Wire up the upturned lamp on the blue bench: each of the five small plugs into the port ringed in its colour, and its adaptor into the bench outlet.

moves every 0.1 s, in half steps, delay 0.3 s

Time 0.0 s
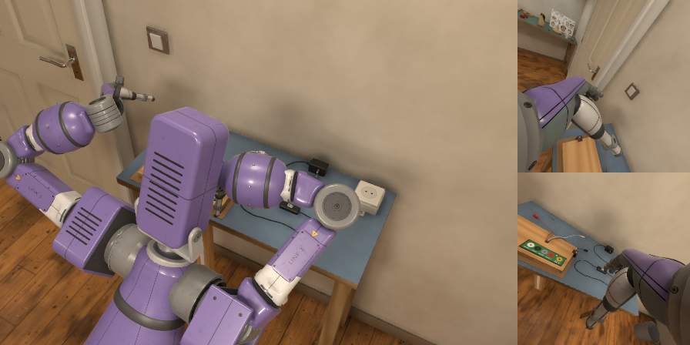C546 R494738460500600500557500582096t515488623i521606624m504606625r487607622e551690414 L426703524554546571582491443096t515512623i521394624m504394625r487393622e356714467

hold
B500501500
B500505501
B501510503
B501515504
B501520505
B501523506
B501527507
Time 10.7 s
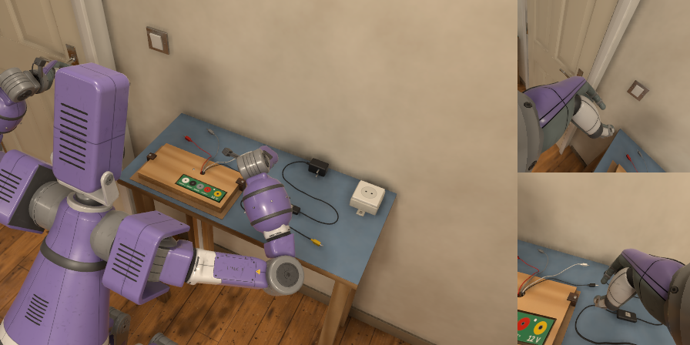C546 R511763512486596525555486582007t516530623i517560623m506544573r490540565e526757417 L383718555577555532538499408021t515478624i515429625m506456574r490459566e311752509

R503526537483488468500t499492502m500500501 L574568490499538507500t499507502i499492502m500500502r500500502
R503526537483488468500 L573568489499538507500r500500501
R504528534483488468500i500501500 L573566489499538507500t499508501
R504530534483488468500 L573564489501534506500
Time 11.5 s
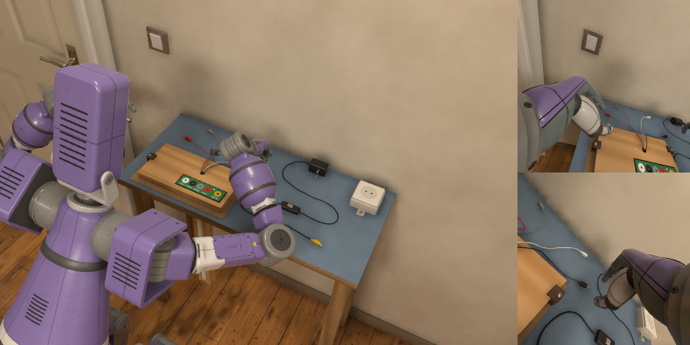C546 R515775527535594499531490594020t515523625i515571625m506544574r490540566e521757439 L417748548576564486482500402019t515477624i515430626m506456574r490459566e323769511

R502534526483488468500 L547544487
R502534521485490472500e486500525 L534532491
R500536518488492477500e488502520 L526524493
R501536515491494482500e490506515 L518518495
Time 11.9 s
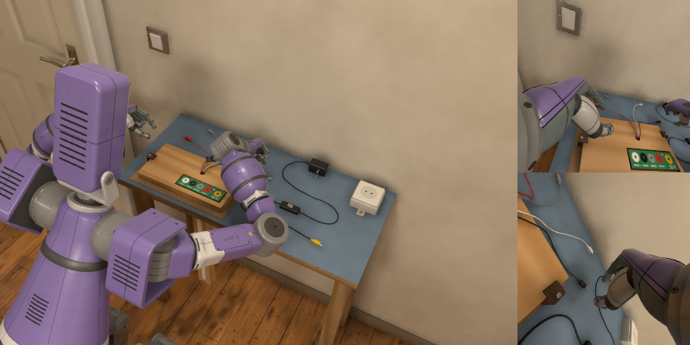C546 R516782533557582491521497598020t515523625i515571625m506544574r490540566e517758447 L429759545575564483478500402019t515477624i515430626m506456574r490459566e330776512

R501532511494496489500 L512512496
R499524507 L506506499
R502516504
R501508502
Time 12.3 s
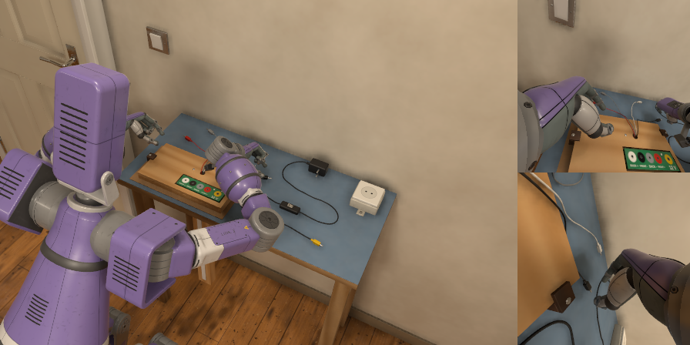C546 R517789536566574488517500598020t515523625i515571625m506544574r490540566e515759451 L432763544575564483479500402019t515477624i515430626m506456574r490459566e333779511

R500504500
hold
hold
Rt500502500
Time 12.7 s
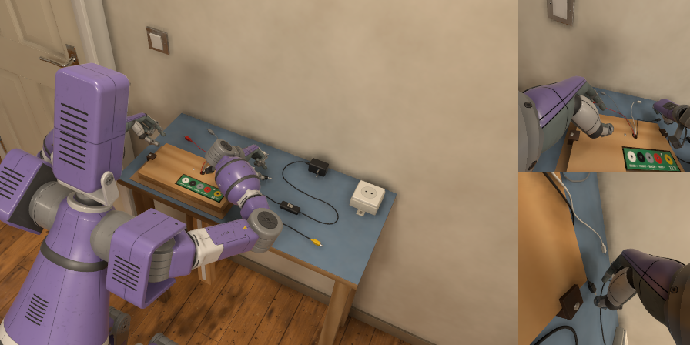C546 R517791536566574488517500599020t515523625i515571625m506544574r490540566e514760451 L432763544575564483479500402019t515477624i515430626m506456574r490459566e334779512

R500510500t500506500i500496500
R498520501
R498522501t500505500i500496500
R500520500t500505500i500496500
R500512500t500504500i500496500
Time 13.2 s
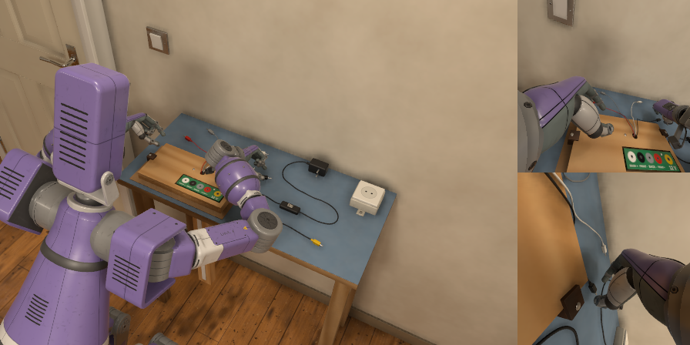C546 R517792536566574488517500598015t515526625i515569625m506543574r490540566e514761451 L432763544575564483479500402019t515477624i515430626m506456574r490459566e334779512

Rt500504500i500496500
Rt500505500i500495500
Rt500505500i500495500
Rt500505500i500495500
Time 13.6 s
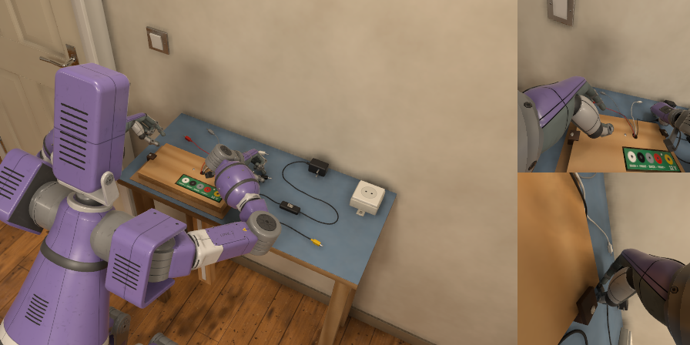C546 R517795536566574488517500598007t515532625i515565625m506543574r490540566e513762450 L432763544575564483479500402019t515477624i515430626m506456574r490459566e334779512

Rt500505500i500495500
Rt501505498i501495498
Rt501511496i502489496m500500497r500500497
Rt502516494i503485494
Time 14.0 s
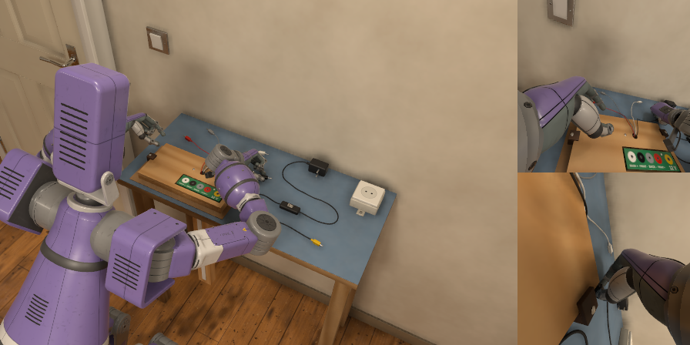C546 R517795536566574488517500599001t515536625i515560626m506543574r490540566e513762450 L432763544575564483479500402019t515477624i515430626m506456574r490459566e334779512

R498492501m500500497r500500497
R493482499i502485494m500500497r500500497
R487466498502500504500m500500497r500500497
R482456496502500508500t502516494i502485495m500500497r500500497
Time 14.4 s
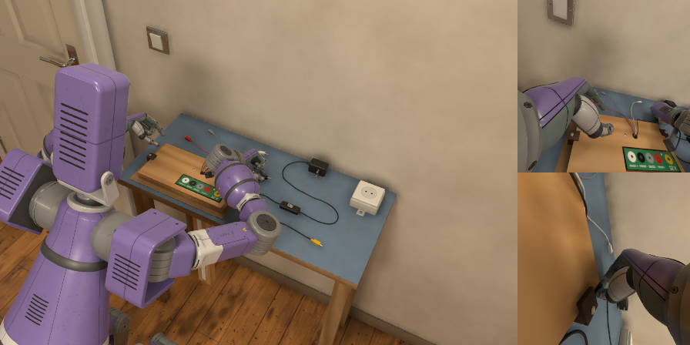C546 R517795536566574488517500598000t515537624i516559625m506544572r490540563e513762450 L432763544575564483479500402019t515477624i515430626m506456574r490459566e334779512

R477446494501500515500
R471448493503500523500m500500497r500501497
R469448492505500531500e508480498
R468456490505500536500e509482495
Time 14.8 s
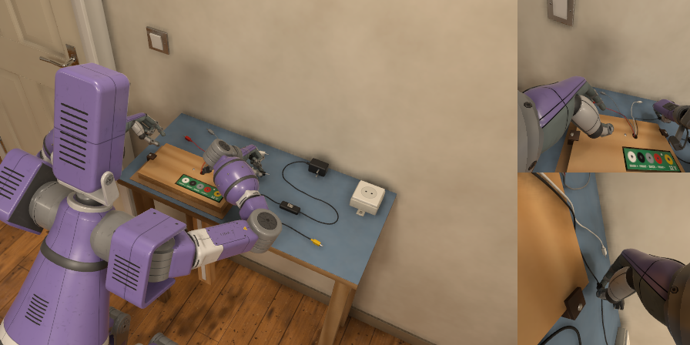C546 R513786535561578489517500599000t515538624i516559625m506544568r490540560e514759451 L432763544575564483479500402019t515477624i515430626m506456574r490459566e334779512

R466462491504500538500m500500497r499501498
R464466487505500540500
R461470486507498539500
R461476486506498537500t502515495i503484494m500501499r500501500
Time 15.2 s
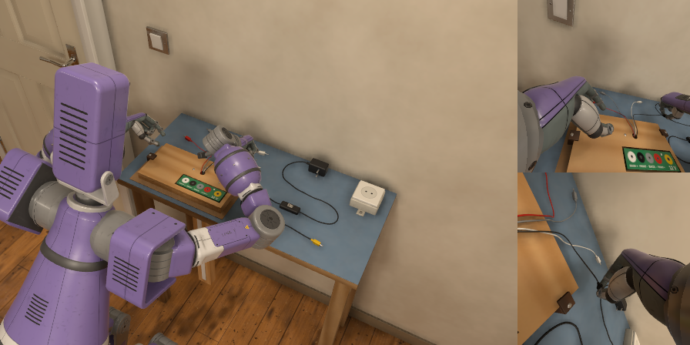C546 R504777534539592493517501599000t515538624i516559626m506544565r490542557e516756451 L432763544575564483479500402019t515477624i515430626m506456574r490459566e334779511

R459478486504500538500
R456482485504500538500
R456488485506500537500
R459490486506500537500
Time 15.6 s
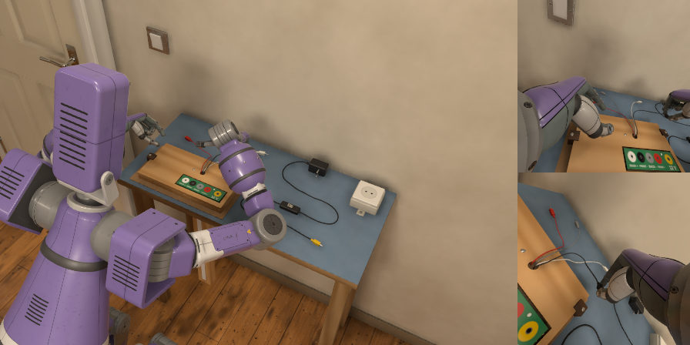C546 R494771531510599498516501599000t515538624i516559625m506545563r490543556e516757448 L432763544575564483479500402019t515477624i515430626m506456574r490459566e334779511

R460494485504498538500
R459498486504498538500
R459502486506500537500
R460506485507500539500
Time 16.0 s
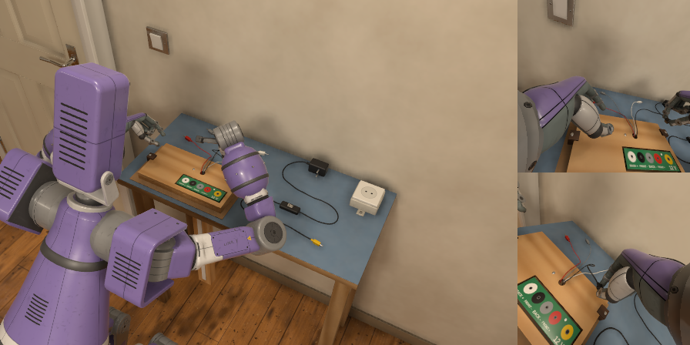C546 R484768527482598502515501599000t515538624i516559625m506545563r490543556e516762445 L432763544575564483479500402019t515477624i515430626m506456574r490459566e334779511

R463510486505498540500
R467512488504498538500e494536467
R468516487506500537500
R471520488505500536500
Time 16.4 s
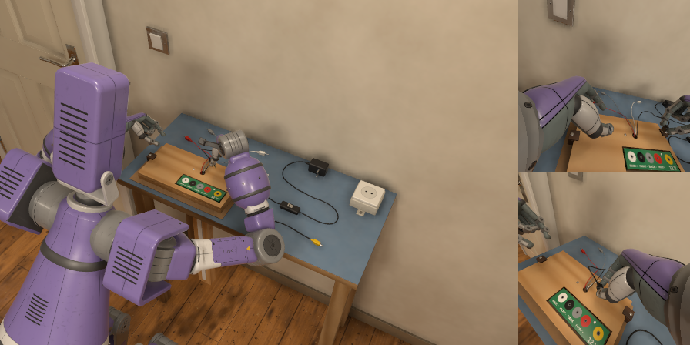C546 R475769525457590506514500599000t515538624i516559625m506545563r490543556e514771440 L432763544575564483479500402019t515477624i515430626m506456574r490459566e334779511

R472524490505498531500
R473528492504498525500
R478530493502500517500
R484530495
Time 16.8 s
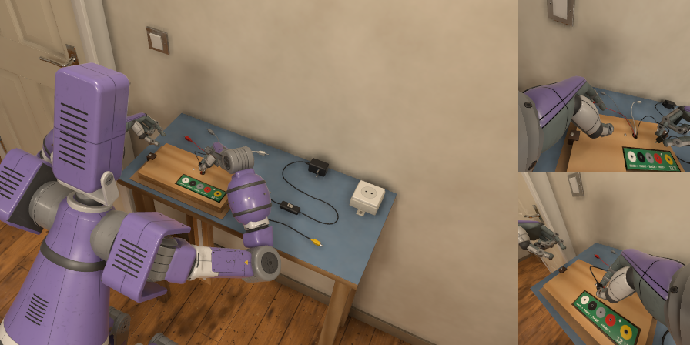C546 R467772522434575509513500599000t515538624i516559625m506545563r490543556e512780432 L432763544575564483479500402019t515477624i515430626m506456574r490459566e334779511

R489524497502500504500
R494520497
R497510499500500500500
R500504500
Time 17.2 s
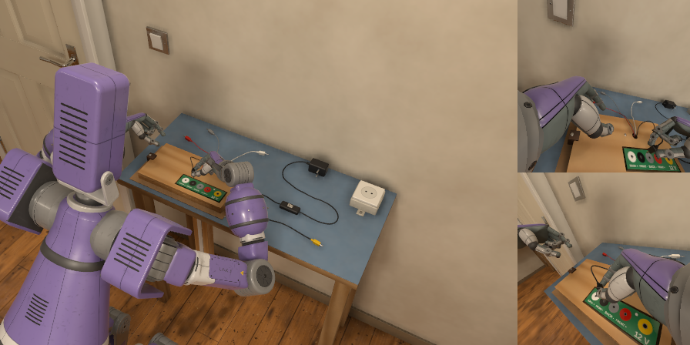C546 R462779521426567510513500599000t515538624i516559625m506545563r490543556e509785428 L432763544575564483479500402019t515477624i515430626m506456574r490459566e334779511

hold
hold
R501506502499500498500
R501512502498500496500
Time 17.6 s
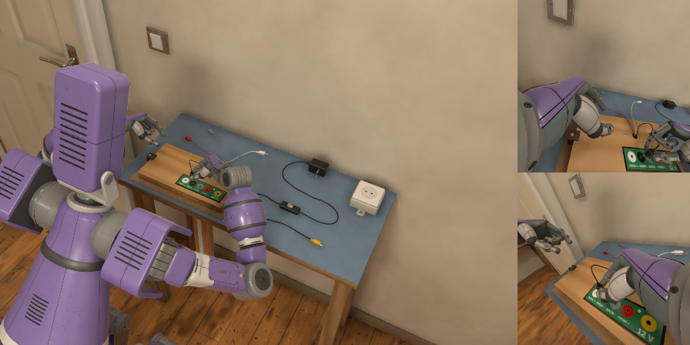C546 R462780521426567510513500599000t515538624i516559625m506545563r490543556e508785427 L432763544575564483479500402019t515477624i515430626m506456574r490459566e334779511

R501514502
R500514500
R498512501
R500510500
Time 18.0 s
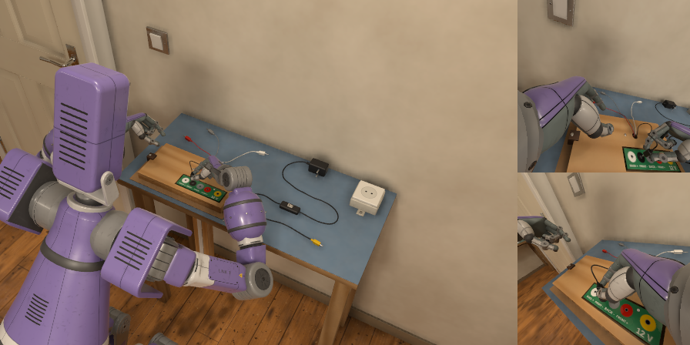C546 R462782521427568509513500599000t515538624i516559625m506545563r490543556e508786427 L432763544575564483479500402019t515477624i515430626m506456574r490459566e334779511

R500510500
R500510500
R500508500
hold
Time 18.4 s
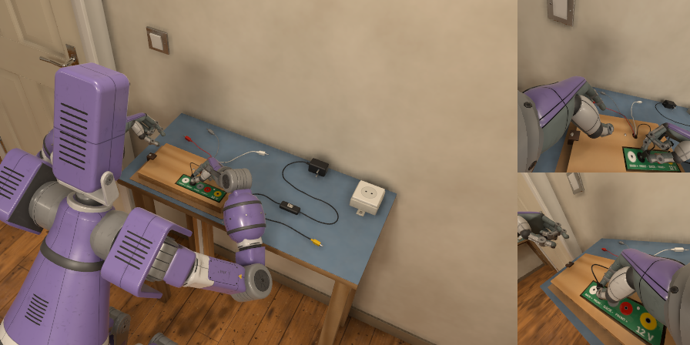C546 R462784521427568509513500599000t516537624i516559625m506545563r490543556e507786426 L432763544575564483479500402019t515477624i515430626m506456574r490459566e334779511

hold
R499508498t502520492i503481492
R497512499t503530485i505471485
R498518496t504535482i506467482
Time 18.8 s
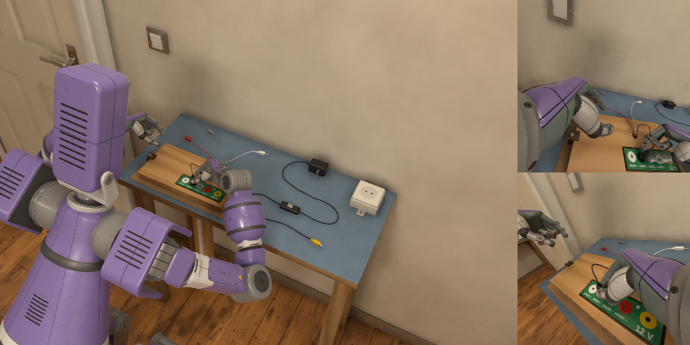C546 R462785521427568509513500599000t516537624i516559625m506545563r490543556e507787426 L432763544575564483479500402019t515477624i515430626m506456574r490459566e334779511

R497522495i506466482
R497524495
R499526494
R499528494
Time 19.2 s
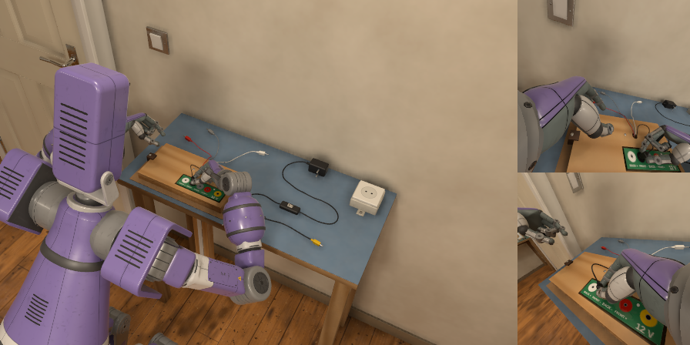C546 R462787521427568510513499599000t516539624i516559625m506545563r490543556e507787425 L432763544575564483479500402019t515477624i515430626m506456574r490459566e334779511

R497530495
hold
hold
R497514499
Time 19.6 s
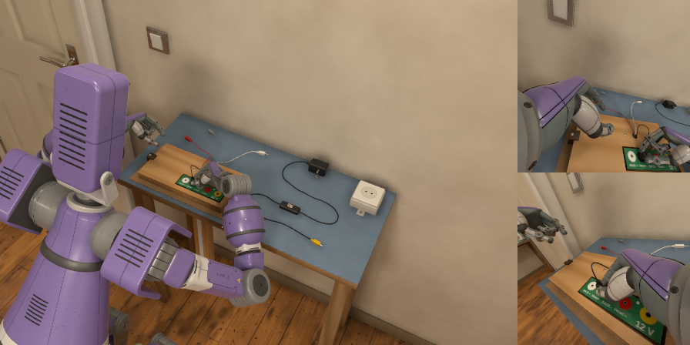C546 R462788520427567511513498599000t519540624i516560626m506545563r490543556e507788424 L432763544575564483479500402019t515477624i515430626m506456574r490459566e334779511

R497502504
R497502504
hold
hold
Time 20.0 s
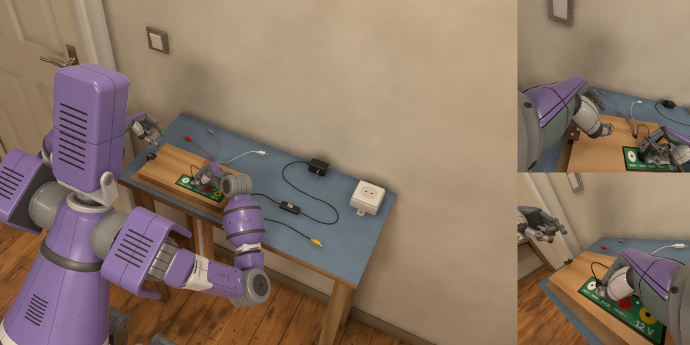C546 R462787520427568510513499599000t518540624i516560626m506545563r490543556e507788425 L432763544575564483479500402019t515477624i515430626m506456574r490459566e334779511

R498502501t501529485i506468484 L502502504501502502500
R498500501t499512494i503484493m500499505r500498504 L504502507503502505500
Rt497491500i500504499m500497507r501497507 L507502512507504512500
R500498500t497484501i499511500m500499506r500499506 L508504516510506519500
R504494500t497482501i499513500r500499506 L511504517514508527500
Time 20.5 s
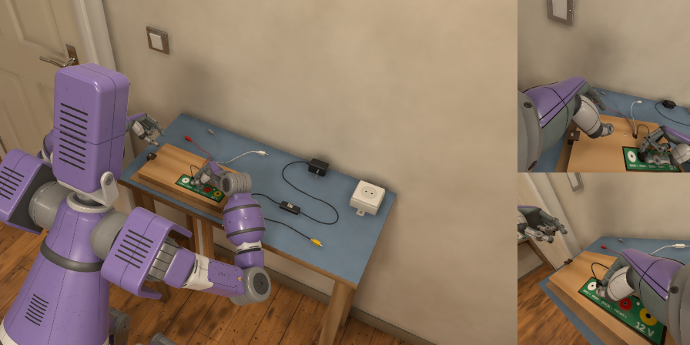C546 R462787521427568509513500599000t518539624i516560626m506545564r490543557e507787425 L433763545573566483478500403019t515477624i515430626m506456574r490459566e334779512

R509486500t499488501m500500502 L515504519516508530500
R519474497t500496500i500502500m500500502 L516506521517508532500
R530462493500504500500t500501500m500500502r500500501 L517508523517508532500
R545452487501510502500m500501503 L518508525517508532500
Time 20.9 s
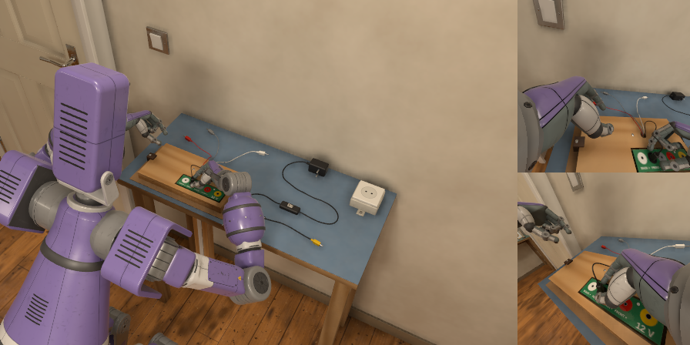C546 R463786521427568509513500599019t515523624i515571625m507543570r490540564e507787425 L434764548561578486473504404019t515477624i515430626m506456574r490459566e340773519

R560446480501516502500t500501500m500500502 L520510526517510532500
R575444474501524502500m500500502 L521512527517510532500
R585448469501530502500 L520514530519508531500
R588458465501534502500 L520514530519508531500
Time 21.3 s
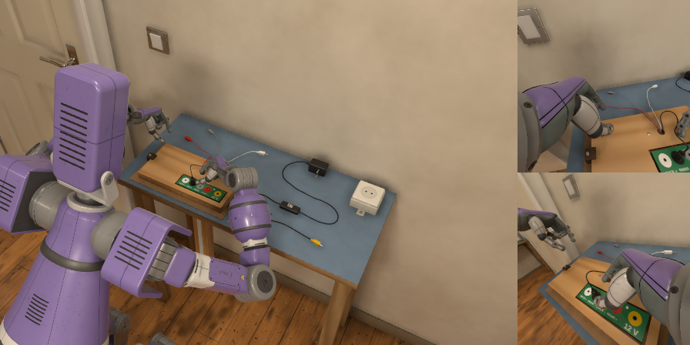C546 R473776518428568515520500598020t515523624i515571625m507543573r490540566e512782422 L438767555537593495464509407019t515477624i515430626m506456574r490459566e349767525

R585468464501536502500 L520516530517508532500
R579476465502536504500 L521518532517508532500
R573484466501534502500 L523518531518510534500
R559490474501530502500 L522520529518510534500
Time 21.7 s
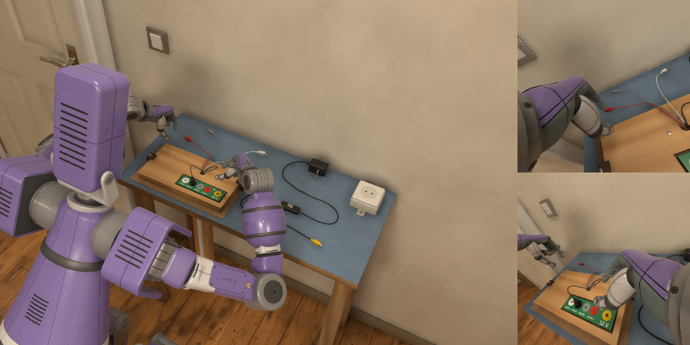C546 R489767512432567531541500591019t515523624i515571625m507543574r490540566e518776410 L441770561517599504456511411019t515477624i515430626m506456574r490459566e358763529

R543494479501524502500 L520522530517508532500
R531498486501518502500 L520524530517508532500
R522500491500512500500 L520522526518510529500
L519524524519510531500
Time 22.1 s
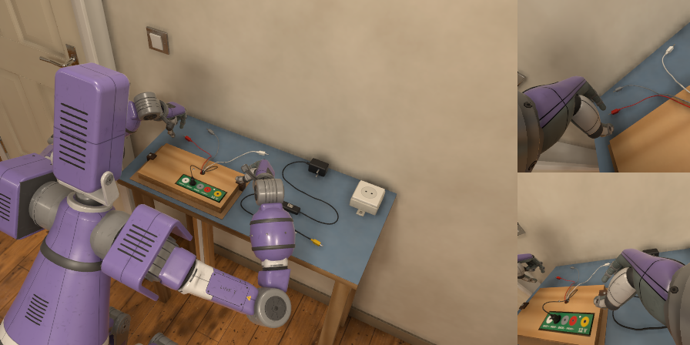C546 R504763506440565547562500578019t515523624i515571625m507543574r490540566e518772399 L445774568491598517447510416019t515477624i515430626m506456574r490459566e368758531

R504500498 L518526525517508532500
L517528523517508532500
R500500500 L516530521517510532500
L514530518515508524500
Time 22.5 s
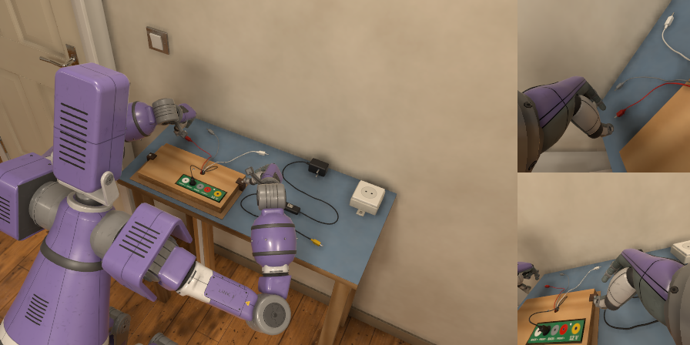C546 R509763505444565552568500574019t515523624i515571625m507543574r490540566e518772397 L448779574470590530439507421019t515477624i515430626m506456574r490459566e377756531

L510532515512506519500
L507532512507504514500e516502496
L506528508504504507500e510502497
L503518505
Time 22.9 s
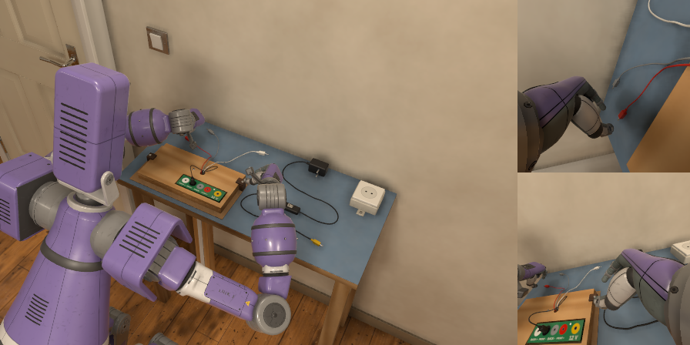C546 R509763505444565552568500574019t515523624i515571625m507543574r490540566e518772397 L451785579454578542434502425019t515477624i515430626m506456574r490459566e383756530

L501512502500500500500
hold
hold
L500500500
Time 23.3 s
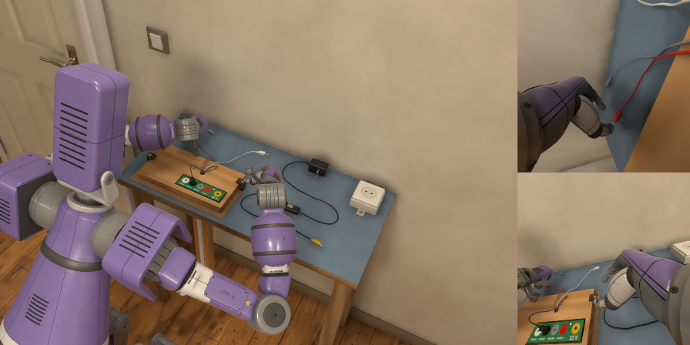C546 R509763505444565552567500574019t515523624i515571625m507543574r490540566e518772397 L451790581451574545432500426019t515477624i515430626m506456574r490459566e385757530

hold
L500502500t500498501i500504500
L499510498t500496501i500506500
L496520497t500495500i500506500
L497522499t500494500i500507500
L500520500t500494500i500507500
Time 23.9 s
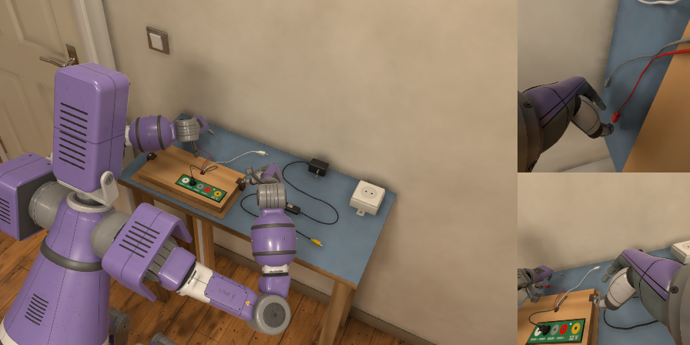C546 R509763505444565552567500574019t515523624i515571625m507543574r490540566e518772397 L452791581451574545433500426018t515477625i515432626m506456574r490459566e385757529

L500512500501500502500t500495500i500507500
L500504500t500494500i501507500
Lt500494500i501507500
Lt500498499i501505499
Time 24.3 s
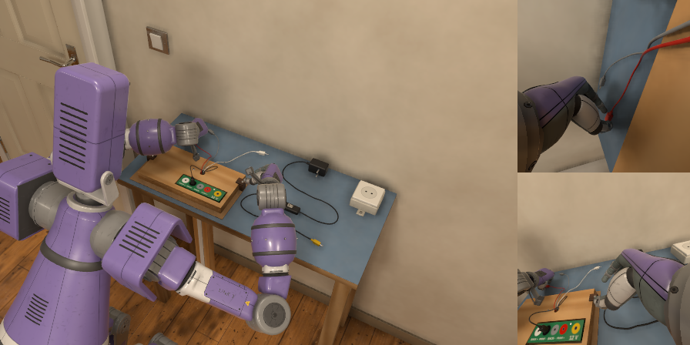C546 R509763505444565552567500574019t515523624i515571625m507543574r490540566e518772397 L451796581451574545433500426006t515470625i515440626m506456574r490459566e384759529

Lt501493497i502509496m500500499r500500499
Lt501487495i502514494m500500497r500500497
Lt502482494i503516493
Lm500500497r500500497
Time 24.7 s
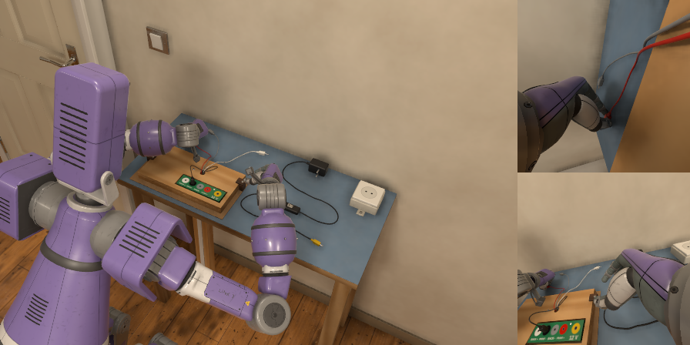C546 R509763505444565552567500574019t515523624i515571625m507543574r490540566e518772397 L451796581450574545433500426002t515468625i516444626m506456574r490459566e385759529

L500498500m500500497r500500497
L501492497m500500497
L503482494t503484495m500500497r500500497
L504466486498500496500
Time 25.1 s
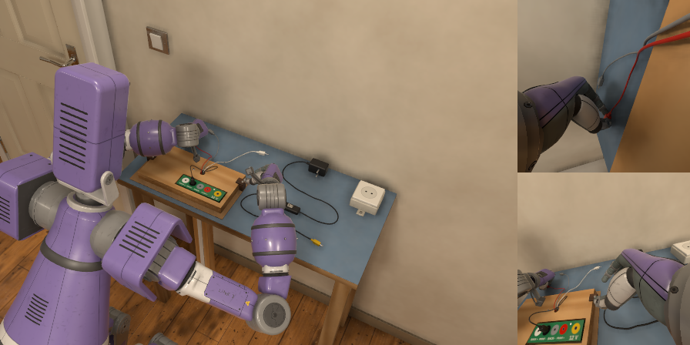C546 R509763505444565552567500574019t515523624i515571625m507543574r490540566e518772397 L451795581450574545433500426001t514466624i518445626m506456570r490459562e385759529

L505452479495500494500t504484495m500500497r500499497
L507442474488500490500
L508438469483500484500m500500497r500499498e494472510
L510436463477500478500
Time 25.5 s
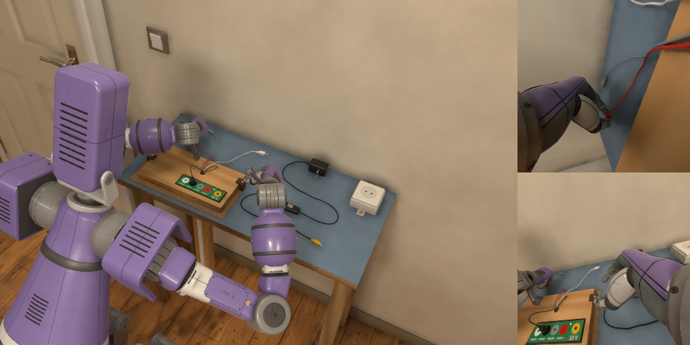C546 R509763505444565552567500574019t515523624i515571625m507543574r490540566e518772397 L452790579452575545433500426001t514466624i518445626m506456567r490459559e384757530

L509442461474502475500t504484495m500499498r500499498
L512446458473502474500
L512450455473502474500
L513454452473502474500
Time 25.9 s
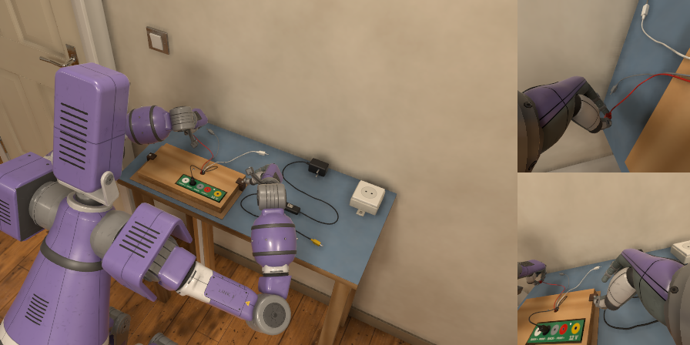C546 R509763505444565552567500574019t515523624i515571625m507543574r490540566e518772397 L455776570465588531432499427001t515466624i518445626m506456564r490458557e383752531

L512458451472500472500
L514462450472500472500
L515466447473502474500
L515472447473502474500t505484495m500500499r500499500
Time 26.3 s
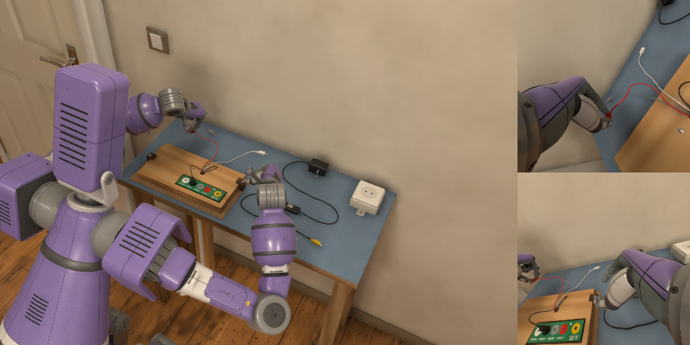C546 R509763505444565552567500574019t515523624i515571625m507543574r490540566e518772397 L458767560482597515431498428001t515466624i518445626m506455563r490457556e382752532

L515476447472502472500
L515482447472502472500e495524494
L515488447473502474500
L514496450473502474500
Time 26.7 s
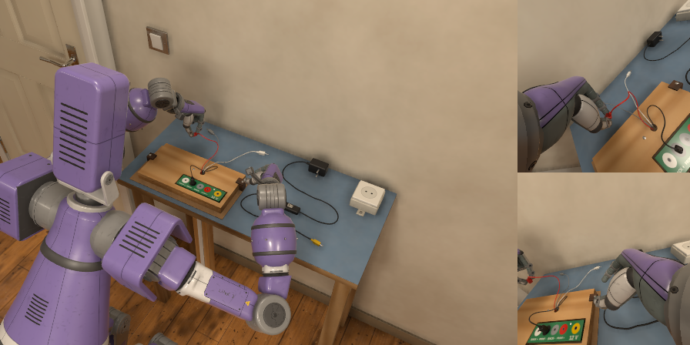C546 R509763505444565552567500574019t515523624i515571625m507543574r490540566e518772397 L462760548503600494429498429001t516466624i518445626m506455563r490457555e382756530

L515500451473502474500
L513508452472502472500
L511514456473502471500
L511524460474502473500
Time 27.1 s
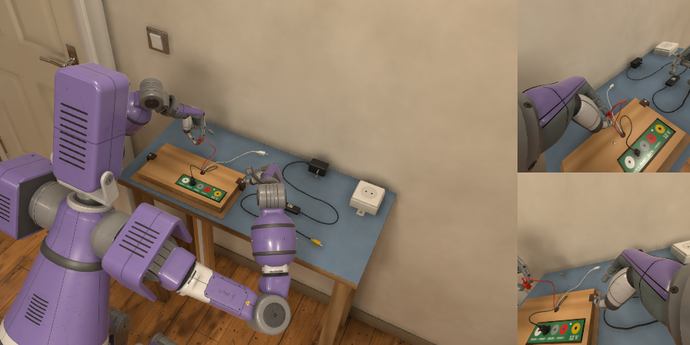C546 R509763505444565552567500574019t515523624i515571625m507543574r490540566e518772397 L466757534526592471428498431001t517466624i518445626m506455562r490456555e381764528

L510532463474502475500
L511540465477502478500
L509548470482500482500
L508552476487500489500
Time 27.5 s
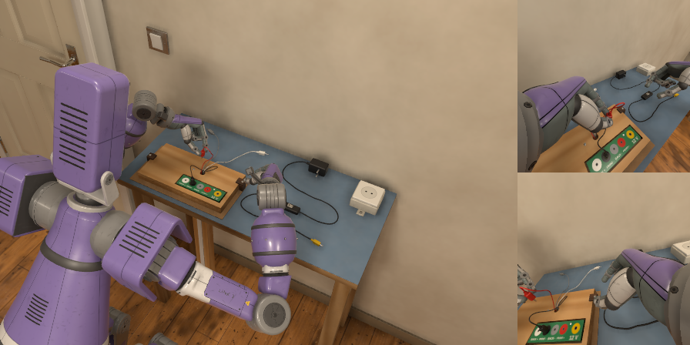C546 R509763505444565552567500574019t515523624i515571625m507543574r490540566e518772397 L469761524543577453427499432001t517466624i518445626m506455562r490456555e378778521

L505554479494500492500
L504548486
L503540494
L501530497
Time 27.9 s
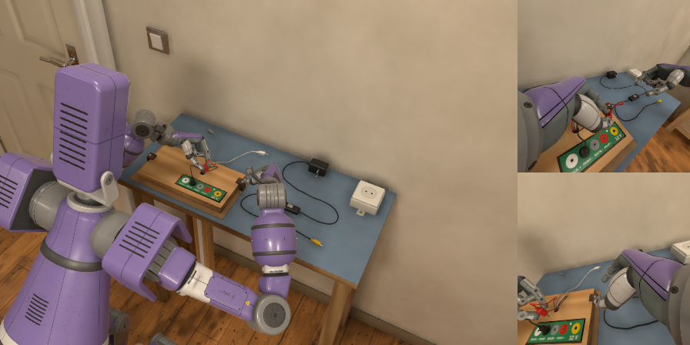C546 R509763505444565551567500574019t515523624i515571625m507543574r490540566e518772397 L471772518550568446426500432001t517466624i518445626m506455562r490456555e373789512

L499522498
L500516500
L500510500t499484494i501517493
hold
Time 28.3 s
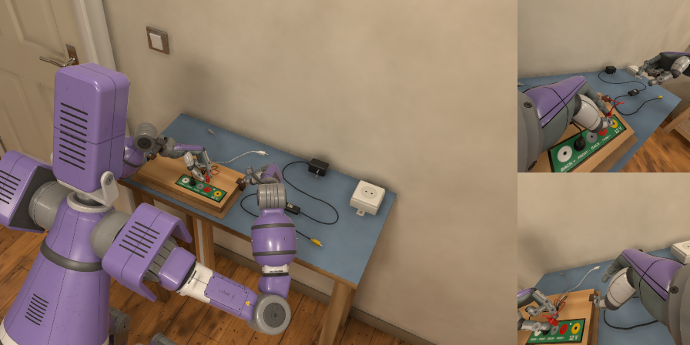C546 R509763505444565552567500574019t515523624i515571625m507543574r490540566e518772397 L472779517550567446427500432001t517466624i518445626m506455562r490456555e371792509

L500502500
hold
hold
hold
